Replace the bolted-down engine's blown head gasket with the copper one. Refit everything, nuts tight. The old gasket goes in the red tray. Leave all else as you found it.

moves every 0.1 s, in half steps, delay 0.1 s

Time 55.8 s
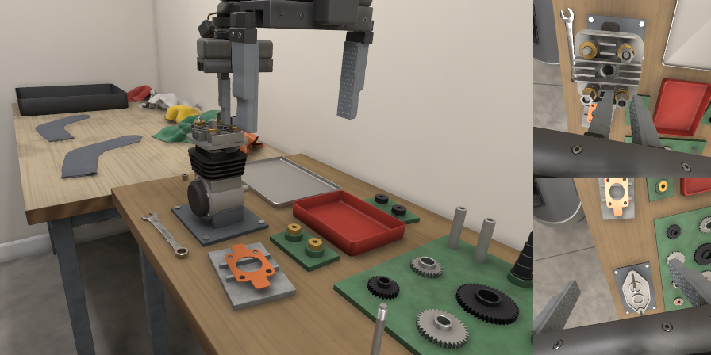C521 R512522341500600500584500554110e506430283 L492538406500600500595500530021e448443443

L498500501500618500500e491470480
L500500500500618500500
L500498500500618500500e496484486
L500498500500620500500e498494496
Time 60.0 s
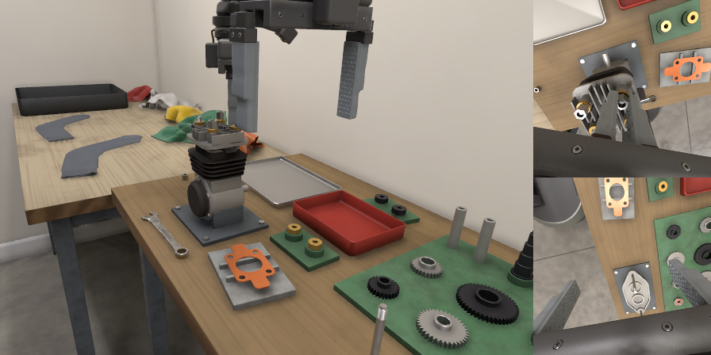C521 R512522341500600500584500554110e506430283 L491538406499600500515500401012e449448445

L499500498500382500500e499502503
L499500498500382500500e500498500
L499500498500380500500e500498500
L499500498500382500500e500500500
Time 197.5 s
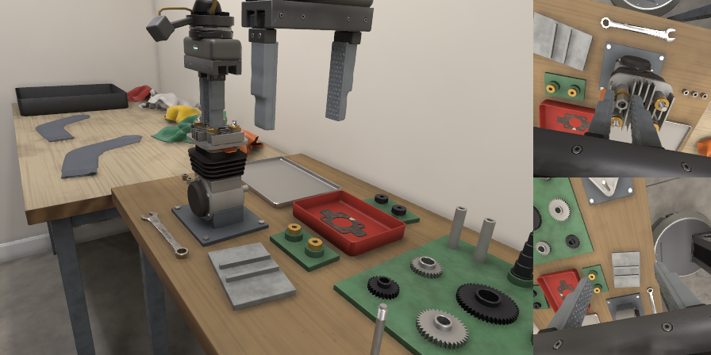C521 R512522341500600500416500446076e509436282 L483538401500600500448500585021e443430435

hold
L498500501500474500500
L498500501500428500500
L500500500500394500500
L500500500500384500500
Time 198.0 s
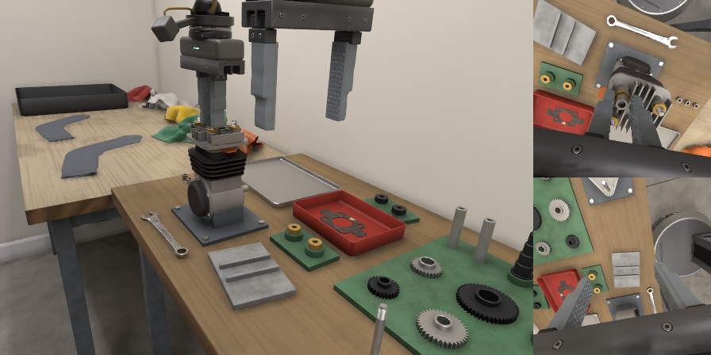C521 R512522341500600500416500446076e509436282 L483538401500600500429500571021e444432436

L500500500500382500500
L499500498500380500500
L499500498500380500500
L500500500500382500500e505520513
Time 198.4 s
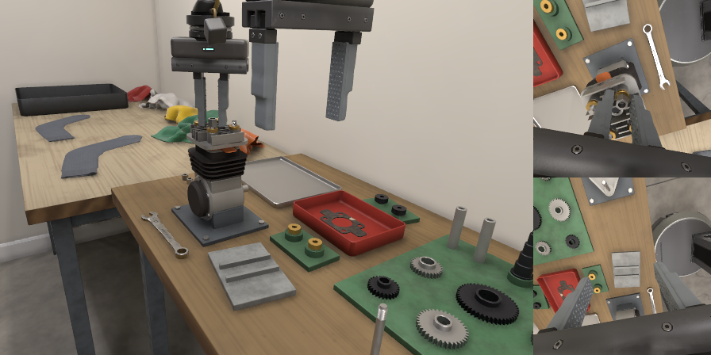C521 R512522341500600500416500446076e509436282 L483538401500600500400500492021e446437441

L500500500500382500500
L498500501502382499500
L498500501500382500500
L500500500500382500500
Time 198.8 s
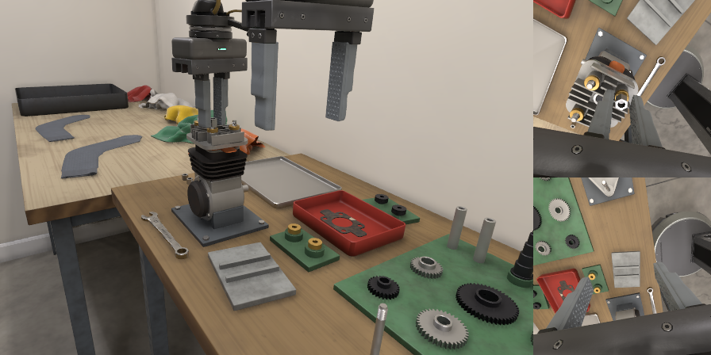C521 R512522341500600500416500446076e509436282 L483538401500600500451500413021e447444445

L500500500500382500500
L500500500500380500500e505518507
L500500500500380500500e500500500
L500500500500382500500
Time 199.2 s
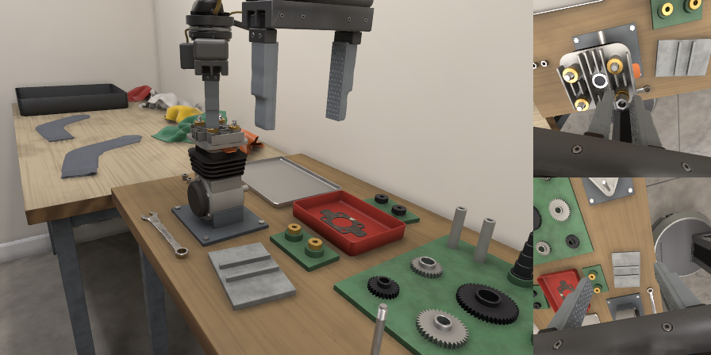C521 R512522341500600500416500446076e509436282 L483538401500600500525500403021e448448447

L497498499500382500500e500498496
L498500501500382500500
L500500500500380500500e498492496
L500500500500380500500
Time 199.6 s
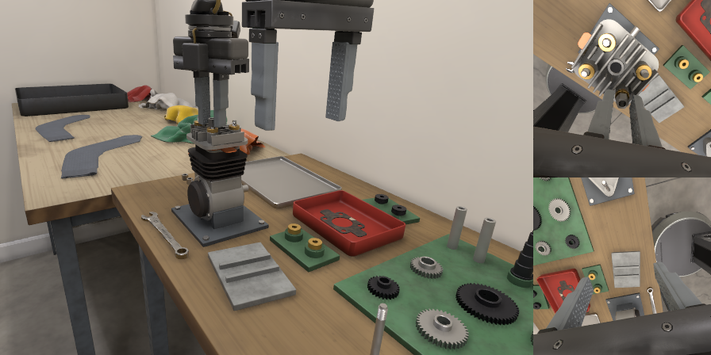C521 R512522341500600500416500446076e509436282 L483538401500600500590500457021e448448447

L500498500500380500500e500496496
L500500500500382500500e499498498
L500500500500382500500e500500500
L498500501498380501500e500498500
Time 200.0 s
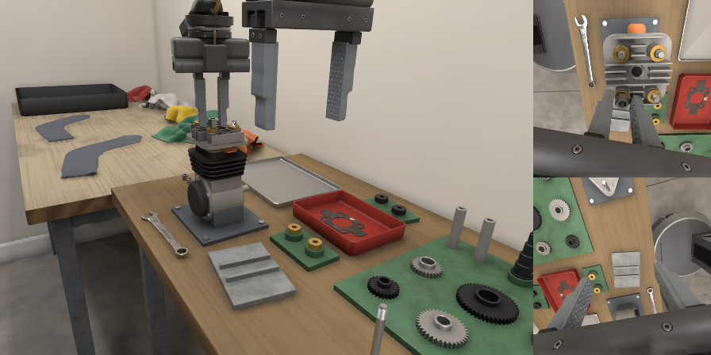C521 R512522341500600500416500446076e509436282 L483538401501600500591499541021e448447447

L500500500498406501500
L500500500500454500500
L500500500500488500500
hold
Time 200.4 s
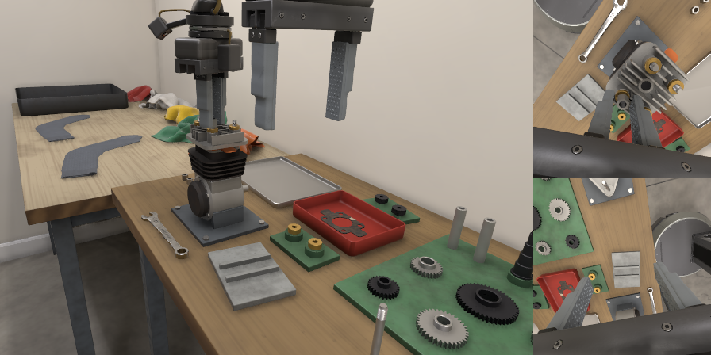C521 R512522341500600500416500446076e509436282 L483538401500600500548500588021e448448447

hold
L498500501500500500479
hold
hold
hold
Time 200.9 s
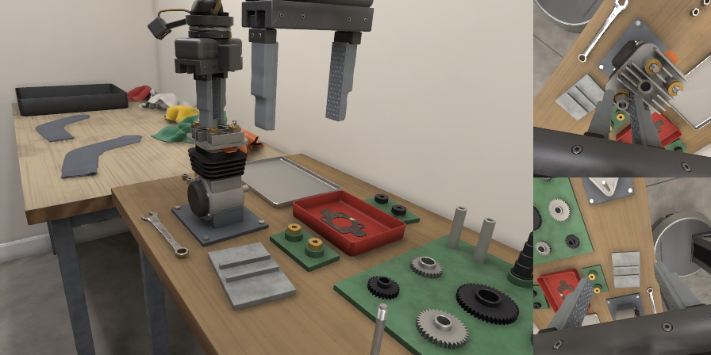C521 R512522341500600500416500446076e509436282 L483538401500600500548500588014e448448447

hold
hold
L499500498500528500500
L499500498500574500500
L499500498500606500500e495474487
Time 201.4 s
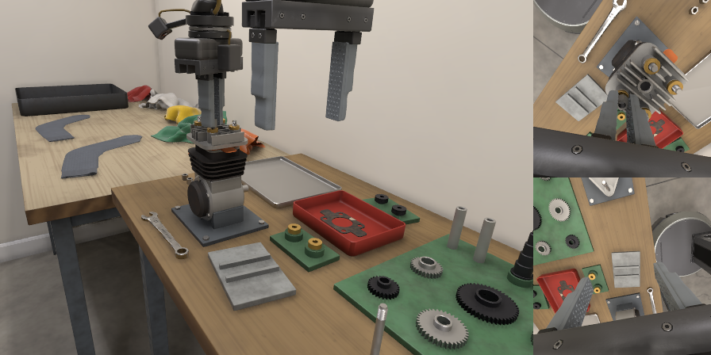C521 R512522341500600500416500446076e509436282 L483538401500600500554500584012e448447447

L499500498500616500500
L499500498500618500500
L499500498500620500500e493474483
L499500498500620500500
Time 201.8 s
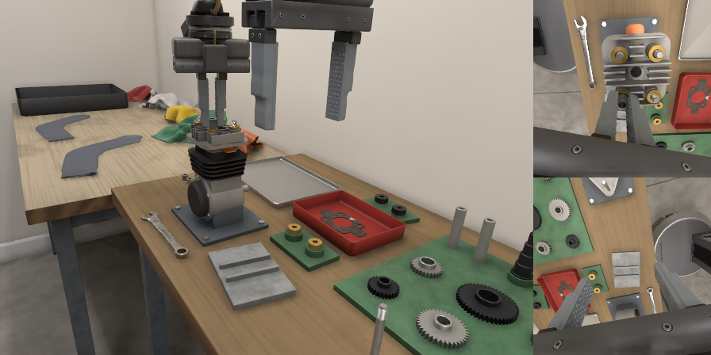C521 R512522341500600500416500446076e509436282 L483538401500600500598500519012e447442444

L499500498500620500500
L499500498500618500500e494474481
L497500499500618500500
L497500499500618500500
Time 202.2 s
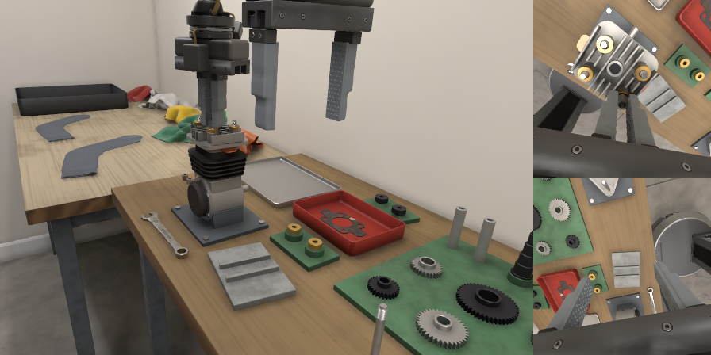C521 R512522341500600500416500446076e509436282 L483538401500600500577500436012e445437441

L497500499500620500500
L497500499500620500500
L497500499500618500500e497492493
L497500499500620500500e501502502
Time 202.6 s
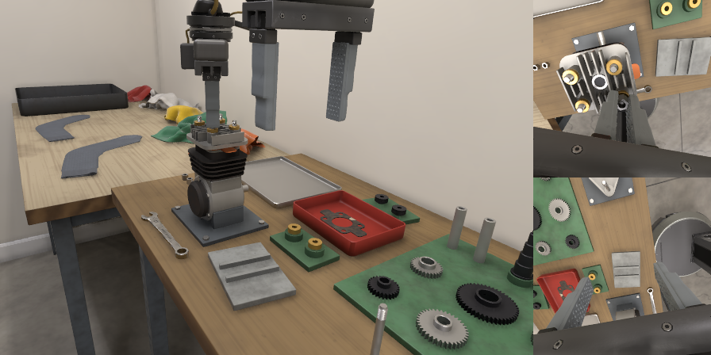C521 R512522341500600500416500446076e509436282 L483538401500600500502500400012e444432437

L497500499500618500500e502504504
L497500499500618500500e501502502
L498500501500620500500e499500498
L498500501500618500500e499498498
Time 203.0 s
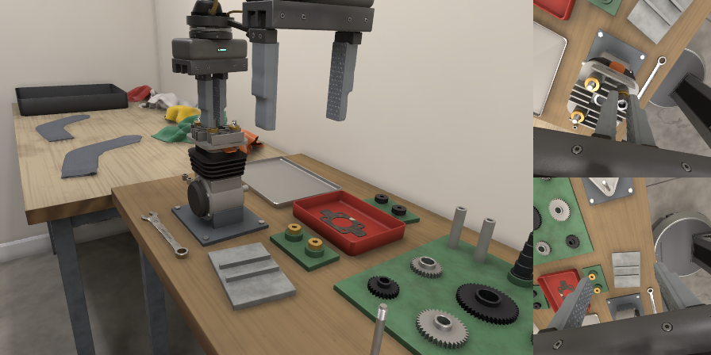C521 R513522341500600500416500446076e509436282 L483538401500600500424500435012e444433437

L498500501500618500500e501502502
L498500501500618500500e500500500
L498500501500618500500e501502502
L498500501500618500500
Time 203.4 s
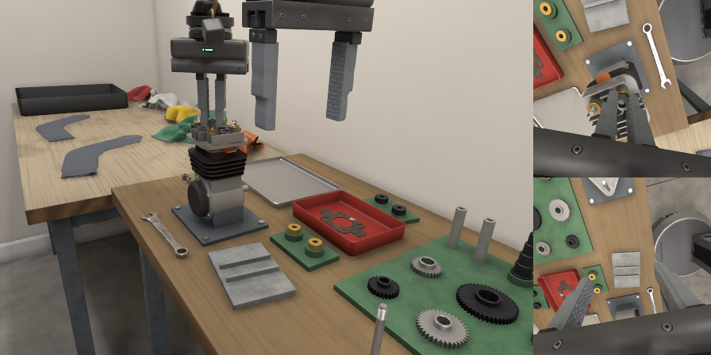C521 R512522341500600500416500446076e509436282 L483538401500600500401500516012e444432437

L498500501500618500500
L500500500500594500500
L500500500500546500500
L500500500500514500500
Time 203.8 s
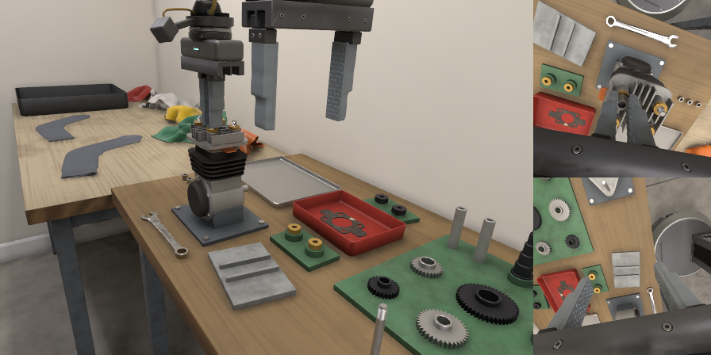C521 R512522341500600500416500446076e509436282 L483538401500600500443500582012e443430434

hold
hold
L500500500500498500510
L500500500500498500509
hold
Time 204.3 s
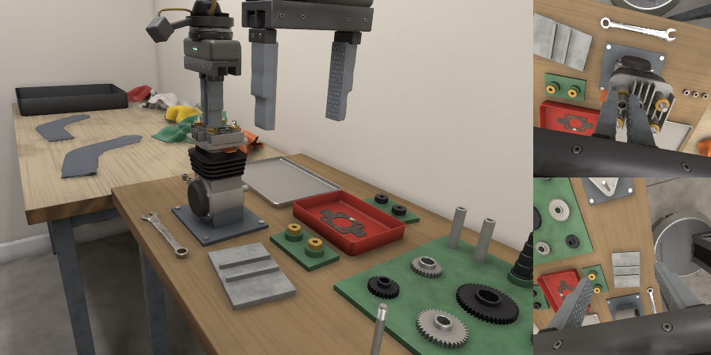C521 R512522341500600500416500446076e509436282 L483538401500600500448500585012e443430434

hold
hold
hold
L498498501500474500500
L498498501500428500500
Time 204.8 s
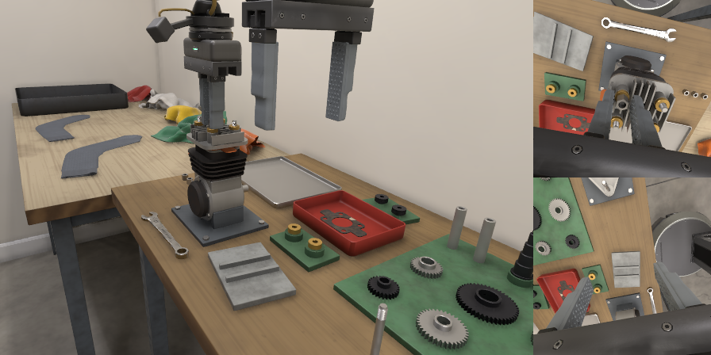C521 R512522341500600500416500446076e509436282 L483538401500600500448500585021e443430434

L500500500500396500500
L500502500500384500500
L500500500500382500500
L500500500500380500500
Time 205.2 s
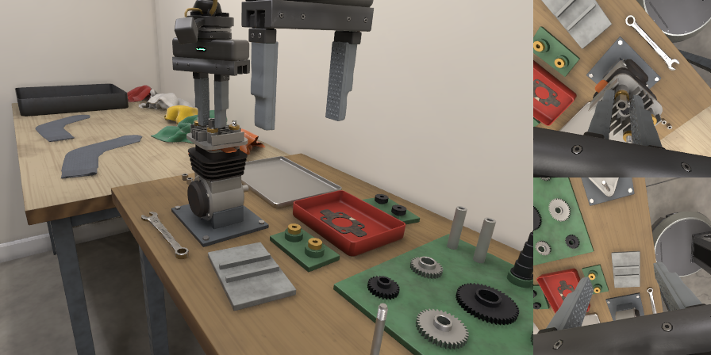C521 R512522341500600500416500446076e509436282 L483538401500600500406500535021e445434438

L498500501500380500500
L498500501500380500500
L500500500500382500500
L500500500500382500500
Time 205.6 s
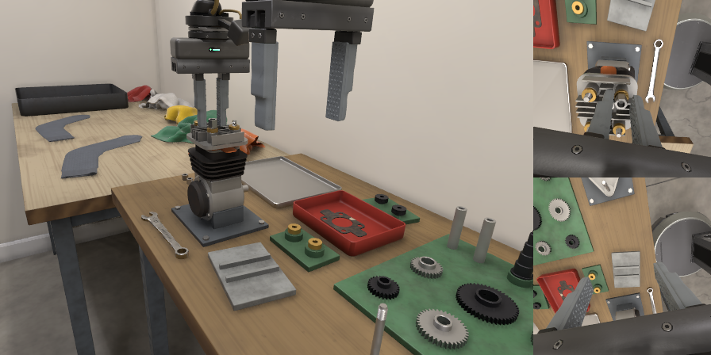C521 R512522341500600500416500446076e509436282 L483538401500600500413500450021e446440443

L500500500500380500500e507522510
L500500500500382500500
L500500500500382500500
L498502501500382500500
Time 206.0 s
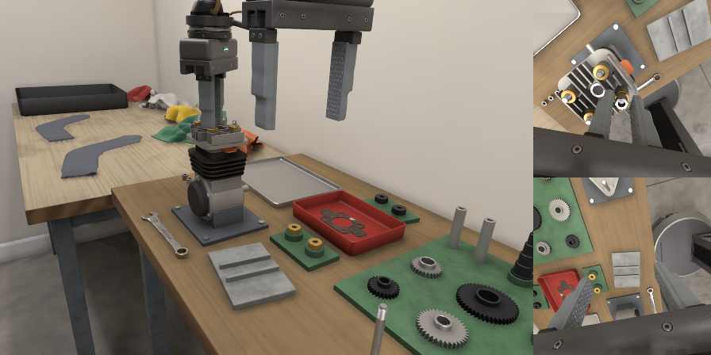C521 R512522341500600500416500446076e509436282 L483538401500600500482500402021e447445446

L498500501500380500500e501506502
L500500500500380500500e499498498
L500498500500382500500e500496496
L500500500501382502500e501500497
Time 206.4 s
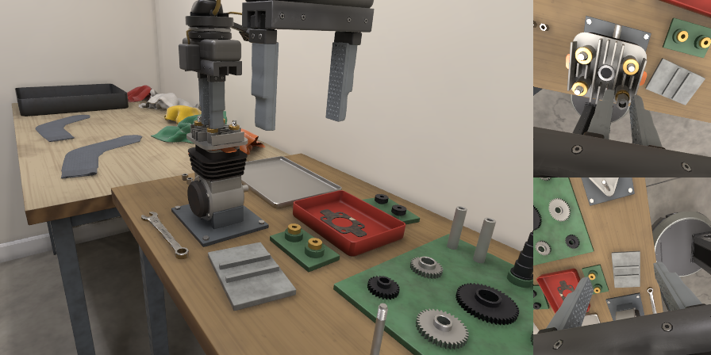C521 R512522341500600500416500446076e509436282 L483538401501600500564499423021e448447447

L500500500500380500500e499496498
L500500500500382500500e499498498
L498500501500382500500e501504502
L498500501500380500500e500500500
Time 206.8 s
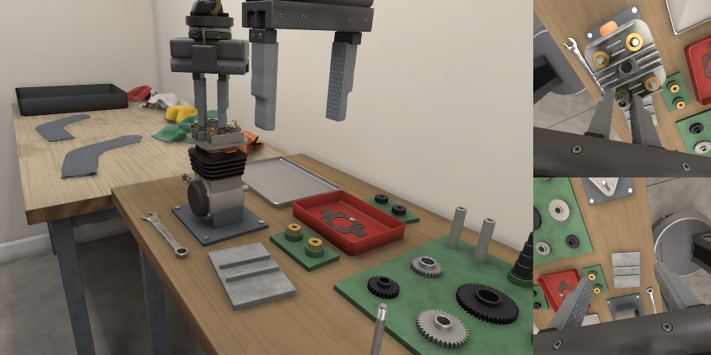C521 R512522341500600500416500446076e509436282 L483538401500600500600500499021e448447447

L500500500500382500500
L500500500500382500500e499496498
L500500500500406500500
L500498500500454500500
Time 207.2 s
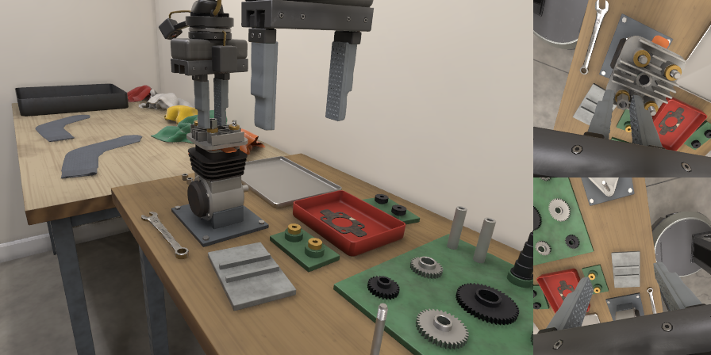C521 R512522341500600500416500446076e509436282 L483538401500600500565500576021e448448447

hold
hold
L500500500500500500479
hold
